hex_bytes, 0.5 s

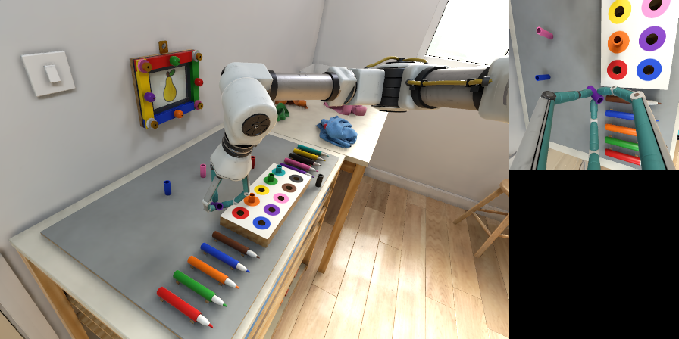R -53 435 490, -20 94 26, 45 33 -83, 13, tips 0 -11 198, 13 6 199, -13 7 199. Base. Camera 529, 5 56 83, 100 -9 0

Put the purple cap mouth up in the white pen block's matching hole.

A9083176E3CB8039CCFFF800800800800800800800800800800800800
